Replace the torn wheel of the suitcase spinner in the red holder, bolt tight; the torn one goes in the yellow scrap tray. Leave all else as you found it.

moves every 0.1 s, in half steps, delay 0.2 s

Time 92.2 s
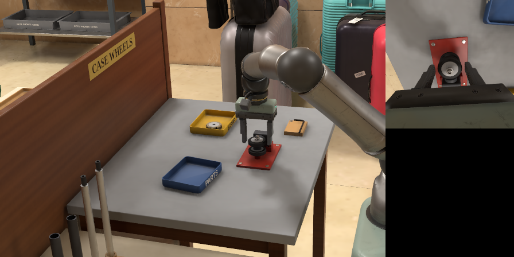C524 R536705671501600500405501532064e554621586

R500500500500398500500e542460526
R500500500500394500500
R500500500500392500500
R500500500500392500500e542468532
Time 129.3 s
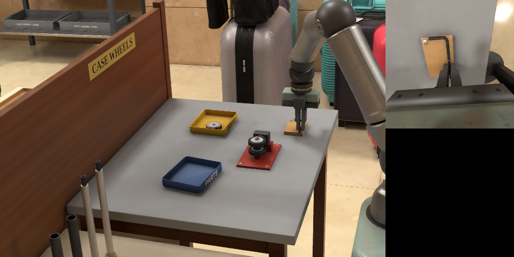C524 R574717713500600500595500469004e583609638

hold
R500484500501496498500
R499466496499492496500
R495454477497478484500
R487452462494464473500
R483458455496456465500
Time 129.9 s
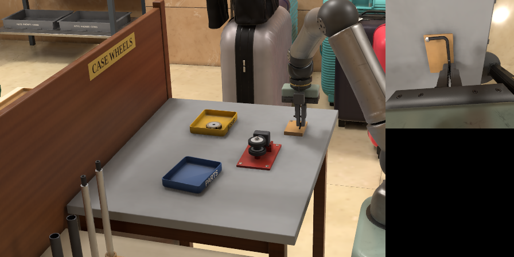C524 R574712712503600500596497474004e584607637

R484468453498454461500
R482472452502454461500e476496450
R483476455505456459500
R482478457510458457500
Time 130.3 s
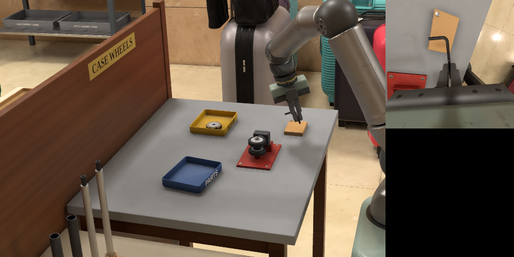C524 R570704702530595503595470507004e581605627

R482478459513460458500
R480478458518460457500
R478478457520464456500
R474478456524466457500
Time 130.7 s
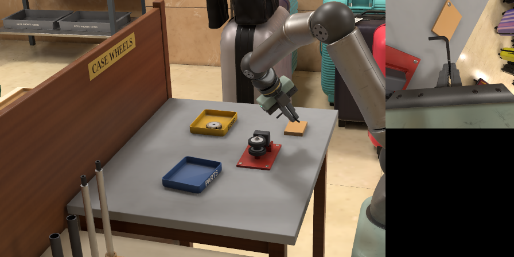C524 R566698692554580524574441532004e577604615

R475478454528468459500
R472478449532474460500
R468478444534478458500e455532431
R465478438536482461500e448542427
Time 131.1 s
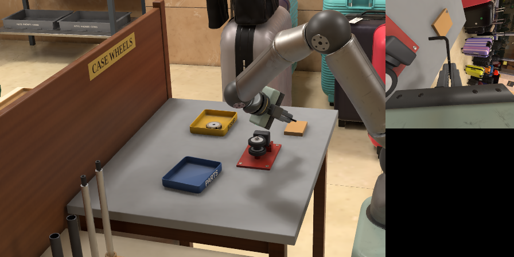C524 R560693682566552553541415532004e572606603

R464482434535488463500
R464490434531492468500
R466498441527496475500
R479508460517500485500
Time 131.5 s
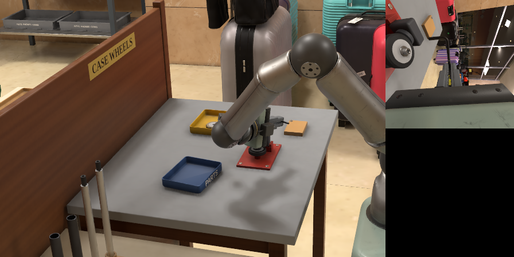C524 R552689668569515571510401511004e561614588

R490518480509500492500
R496516492
R499508497
hold
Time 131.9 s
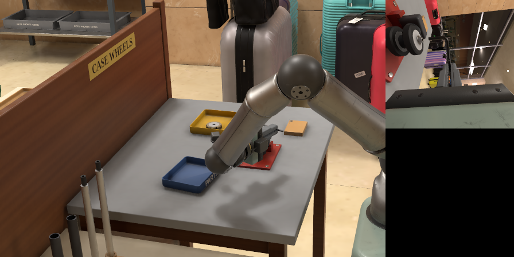C524 R547691661569499573500400499004e553623580

R500502500
hold
hold
R502504501
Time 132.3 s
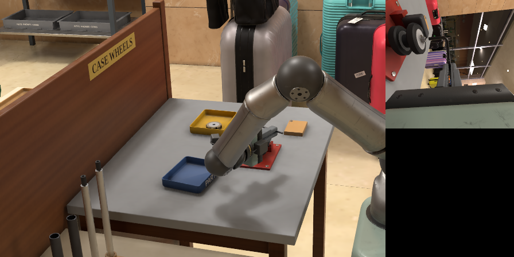C524 R547692661569500573500400500004e552624580

R502506501
R500506500
R500506500
hold
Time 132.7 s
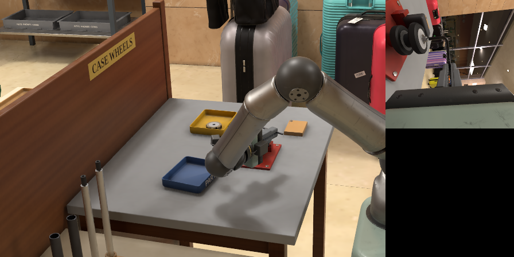C524 R548693661569500573500400500004e552624580

R502504501
hold
R500504500
R500504500
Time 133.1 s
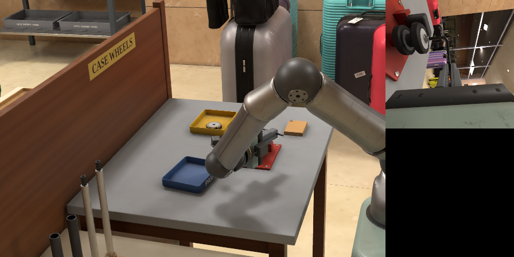C524 R548694661569500573500400499004e551625580

R500504500
R500502500
hold
hold
R500502500498500499512
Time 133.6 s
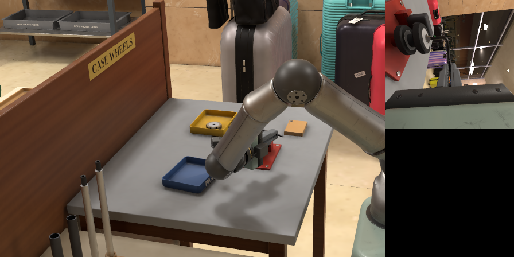C524 R548694661569500573500400499004e551625580

hold
hold
hold
R501500503494500506500
R503502505479500519500
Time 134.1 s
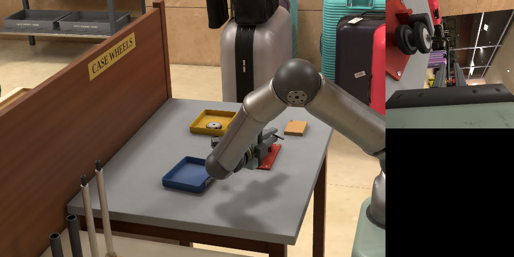C524 R548695661569500573500400500016e551625580

R505504506470500528500
R503504505467500531500
R501504503467500531500
R503504503468500530500e560452530
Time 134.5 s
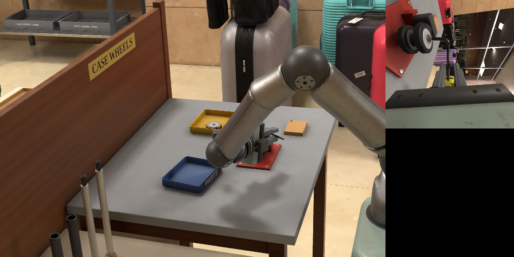C524 R548695662567518572513402513016e558618584

R502504501476500522500
R500502500488500511500
R500502500495500503484
hold
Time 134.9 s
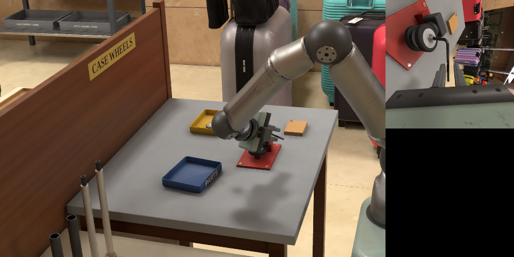C524 R549696662561546565532411533016e570607590

hold
R498502499500500500500
R497502497500508500500
R492500491498520499500
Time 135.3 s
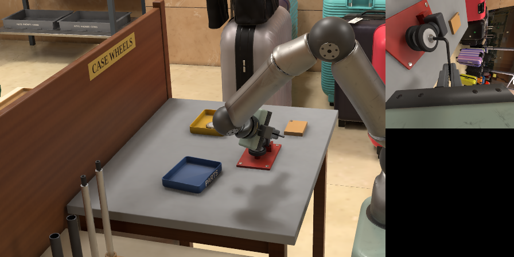C524 R549696662560550563534413536004e571606591

R489500488498526499500
R489500488500528500500
R487500488500530500500
R487500488500530500500
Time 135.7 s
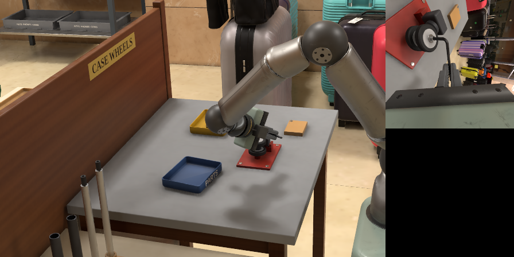C524 R547696661567550555539413531004e567609592

R487500489500530500500
R487500489500530500500
R484502491500530500500
R484502491502530501500
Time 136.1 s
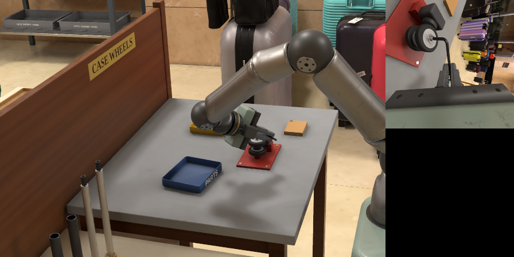C524 R545696658578550537545413522004e559614594

R483502493502530501500
R483500493499530502500
R485500495499524502500
Re489514501
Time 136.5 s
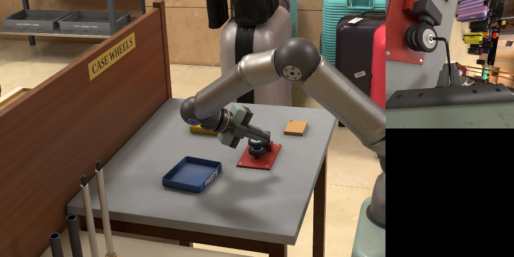C524 R542696657585549519548413511004e553620598

hold
hold
hold
R492502498502506501500
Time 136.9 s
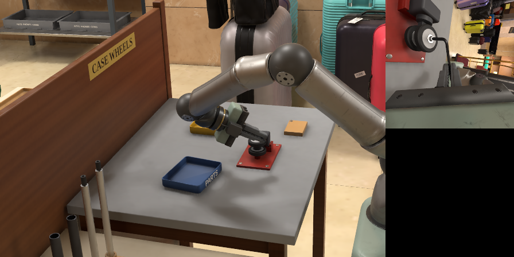C524 R540696656586549510549413506004e550623600

R490502497502510501500
R490502497501510503500
R490500499501510503500
R490500499
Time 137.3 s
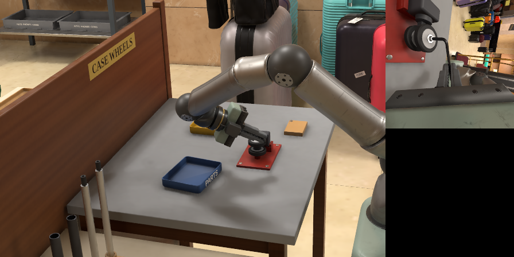C524 R540696656587549508549413505004e549624601

hold
hold
R496502501503492503500
R502502501503484503500
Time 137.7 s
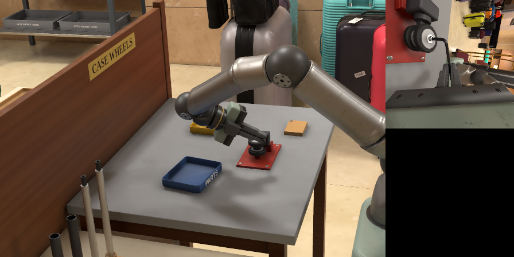C524 R540696656587549503549413503004e549625602

R499500502503486503500
R496500501502494501512
hold
hold
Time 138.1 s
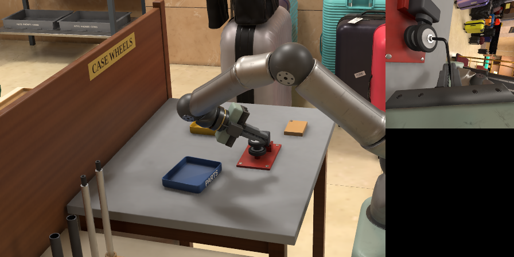C524 R541696656586549510549413507004e551622600

R500498500501498503500
R502500501503496499500
R510500503506484481500
R515500505508472463500
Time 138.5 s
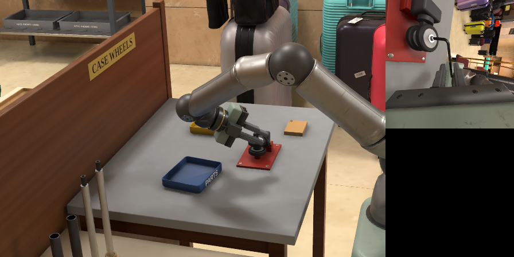C524 R540696656586550511549413507016e551622600

R510498503510478457500
R501496503511492457500
R498496499513498458500e455560484
R498496499512500462500
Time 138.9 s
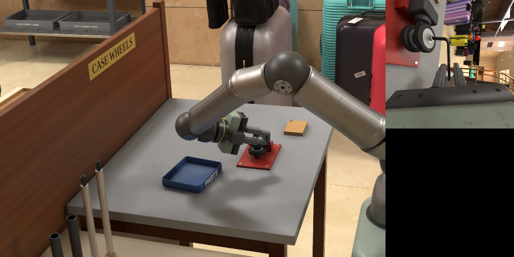C524 R542696657592528526527404508016e547627596

R500498500508500475500
R502500501503500490484
hold
hold
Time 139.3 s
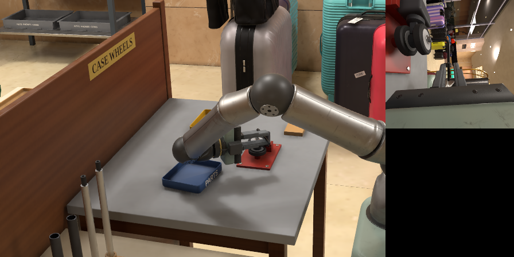C524 R542695657596501528501400500016e539638593

R498502499498500499500
hold
hold
R500490500
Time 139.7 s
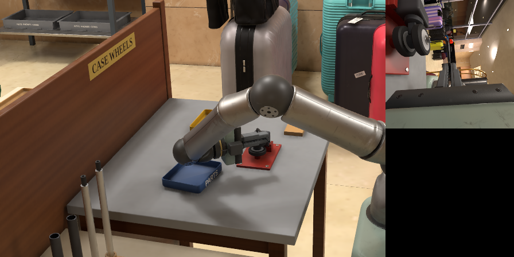C524 R542695657596500528500400499004e538639593

R503478505497500503500
R519476527495502515500
R536482553493502527500
R545494569490504539500e545438537
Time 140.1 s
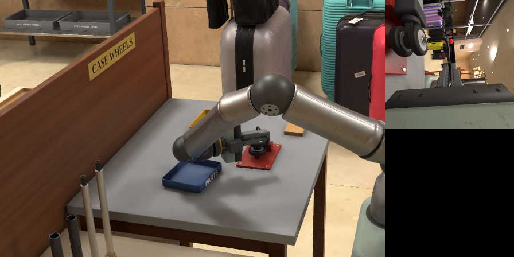C524 R542692657596501528500400500004e540637594

R546504573487504548500e553438544
R545512571486508552500e560438550
R542516566487512555500e563442554
R536518564488514557500e563448552
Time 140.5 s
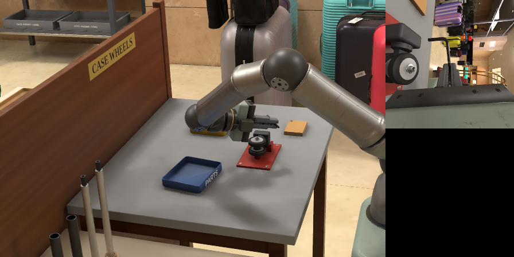C524 R550690669594524525523403506004e549624602

R535520562490516558500
R533520561493520556500
R530522558495522555500
R530524558498524554500
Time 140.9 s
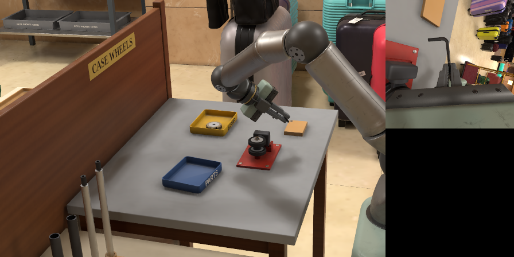C524 R560695685573567511567426509004e563613614

R529524560500528552500
R529528562505530552500
R529534562507530551500
R527542559507528544500
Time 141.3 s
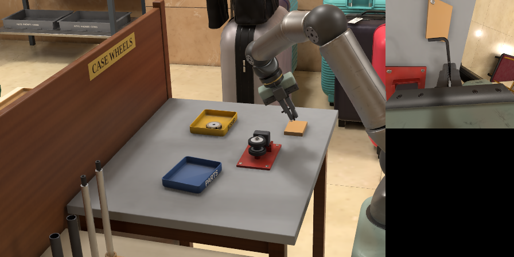C524 R567700699540592498591460495004e576607625

R523550552507526536500e518506541
R515550532507518525500e505508529
R506542514506510514500e502508520
R501530504
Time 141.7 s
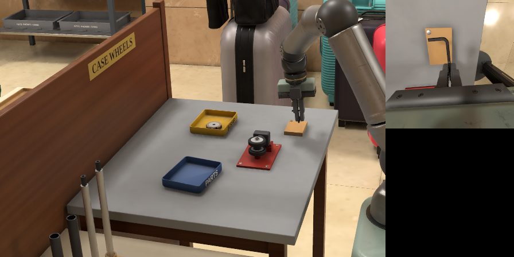C524 R573708710510599497596490475004e583607635

R500520500
R499510497
R500502500500500500516
hold
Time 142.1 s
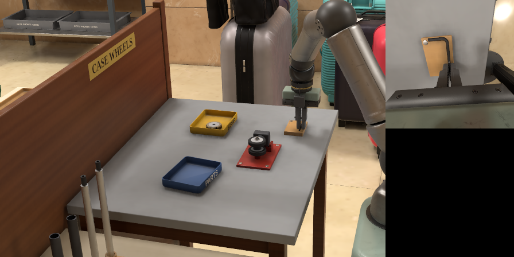C524 R574717713500600500595500468004e583609638

R500500500
hold
hold
hold
